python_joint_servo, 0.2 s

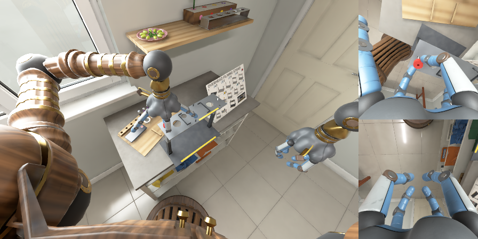R joints 91 84 -89 139 86 -95 47, 426 -410 249, 0 0 -100, 100 2 0, 38, tips 0 -29 179, 28 0 179, 0 29 178, -28 0 179. L joints 50 90 -80 141 98 -96 -61, 434 145 323, 0 0 -100, 88 47 0, 24, tips 0 22 179, 141 0 162, 0 -22 179, -141 0 162. Torso joints 428. Base. Camera 109 14 805, 60 13 -79, 21 -98 0
right.servo_j([1.585, 1.467, -1.558, 2.426, 1.508, -1.655, 0.817])
right.gripper.move(0.038)
right.move_thumb(0.000, -0.029, 0.179)
right.move_index(0.028, 0.000, 0.179)
right.move_middle(0.000, 0.029, 0.178)
right.move_ring(-0.028, 0.000, 0.179)
left.servo_j([0.873, 1.576, -1.390, 2.457, 1.715, -1.680, -1.063])
left.gripper.move(0.024)
left.move_thumb(0.000, 0.022, 0.179)
left.move_index(0.141, 0.000, 0.162)
left.move_middle(0.000, -0.022, 0.179)
left.move_ring(-0.141, 0.000, 0.162)
torso.move(0.428)
base.move(0.000, 0.000, 0.000)

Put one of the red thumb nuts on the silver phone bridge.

right.move_index(0.029, 0.000, 0.178)
right.move_middle(0.000, 0.028, 0.178)
right.move_ring(-0.028, 0.000, 0.178)
left.servo_j([0.875, 1.570, -1.400, 2.460, 1.702, -1.678, -1.064])
left.gripper.move(0.008)
left.move_thumb(0.000, 0.017, 0.177)
left.move_index(0.136, 0.000, 0.165)
left.move_middle(0.000, -0.015, 0.176)
left.move_ring(-0.137, 0.000, 0.165)
